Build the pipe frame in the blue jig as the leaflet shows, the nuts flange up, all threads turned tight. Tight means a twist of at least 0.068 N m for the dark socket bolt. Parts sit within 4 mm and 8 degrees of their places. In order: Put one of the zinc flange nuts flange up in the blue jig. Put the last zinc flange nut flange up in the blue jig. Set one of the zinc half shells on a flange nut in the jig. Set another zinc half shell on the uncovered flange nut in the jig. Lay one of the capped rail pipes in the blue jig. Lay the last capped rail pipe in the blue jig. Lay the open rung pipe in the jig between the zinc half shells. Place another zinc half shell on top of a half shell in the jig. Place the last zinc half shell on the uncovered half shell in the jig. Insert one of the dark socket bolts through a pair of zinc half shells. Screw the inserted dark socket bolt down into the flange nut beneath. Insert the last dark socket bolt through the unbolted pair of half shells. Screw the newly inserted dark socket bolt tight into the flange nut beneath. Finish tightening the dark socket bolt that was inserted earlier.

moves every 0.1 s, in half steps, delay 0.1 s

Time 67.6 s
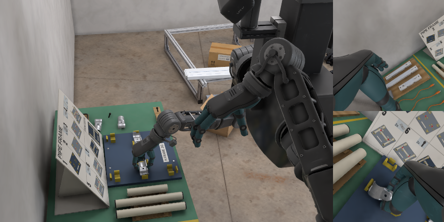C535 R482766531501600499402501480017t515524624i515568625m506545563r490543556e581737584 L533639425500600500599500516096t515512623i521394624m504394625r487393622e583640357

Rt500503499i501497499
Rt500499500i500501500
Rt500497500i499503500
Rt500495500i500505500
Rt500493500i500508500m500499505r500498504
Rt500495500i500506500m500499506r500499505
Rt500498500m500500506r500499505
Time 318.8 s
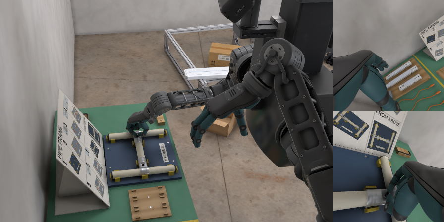C535 R474763577501600501409501542000t514536606i519554608m507544563r490543556e577723608 L533639425500600500599500516096t515512623i521394624m504394625r487393622e583640357

hold
R502500498
hold
hold
hold
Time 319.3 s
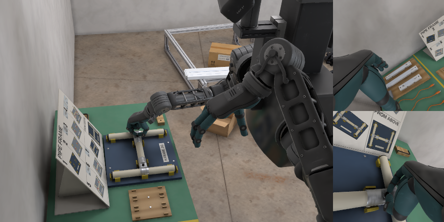C535 R474763577501600501409501542000t516536607i519554608m507545562r490543555e577723608 L533639425500600500599500516096t515512623i521394624m504394625r487393622e583640357

R500500498
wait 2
Rt507517489i503486490
Rt507516490i503486491
Rt503508496i501493496
Rt499500500i501500500
Rt499498500i500503500
Rt499495500i500505500
Rt500495501
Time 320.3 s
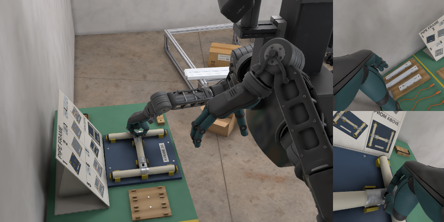C535 R474763577501600500409501542002t515534607i519556608m507545562r490543555e577723608 L533639425500600500599500516096t515512623i521394624m504394625r487393622e583640357

R500500502t501499500i499504500m500499505r500498504
Ri499503500m500499506r500499505
Rt501502499m499500506r500499505
R500500498t501501500m499500506r500499506
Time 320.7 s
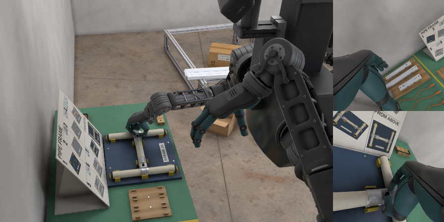C535 R474763577501600500409501542005t516533606i518561608m507544568r490542560e577723608 L533639425500600500599500516096t515512623i521394624m504394625r487393622e583640357

R501500496m500499505
R501500494500470500500r500499504
R499500496500422500500m500500502
R498500502500392500500
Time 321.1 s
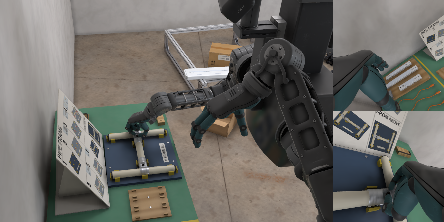C535 R474763575501600501405501530004t517533607i518561608m507543573r490541565e578718614 L533639425500600500599500516096t515512623i521394624m504394625r487393622e583640357

R498498502500390500500
R498498498498396498500m500500501
R497498496498406498500
R496498501498414500500
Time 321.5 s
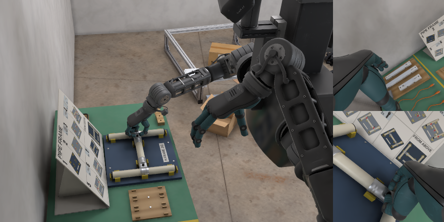C535 R474763575501600502410502457004t517533607i518561608m506544574r490540566e569693631 L533639425500600500599500516096t515512623i521394624m504394625r487393622e583640357

R498498502498426500500
R498498500498454500500
hold
hold
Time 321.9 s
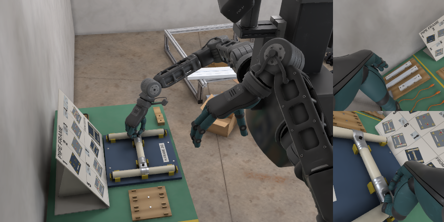C535 R473763575500600501436501423004t517533607i518561608m506544574r490540566e563686633 L533639425500600500599500516096t515512623i521394624m504394625r487393622e583640357

hold
Ri500499500
R500502500t500504500i500495500
R500504500
Ri500495500
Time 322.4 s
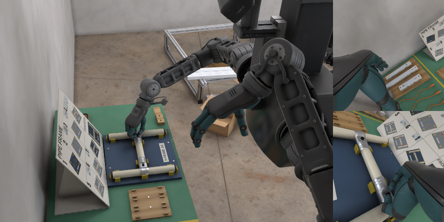C535 R473763575500600501436501423001t517535607i518559608m506544574r490540566e563687633 L533639425500600500599500516096t515512623i521394624m504394625r487393622e583640357

Rt500498499i500495500
Ri500495500
Rt501502498i501497498m500500499r500500499
R502504502m500500498r500500498
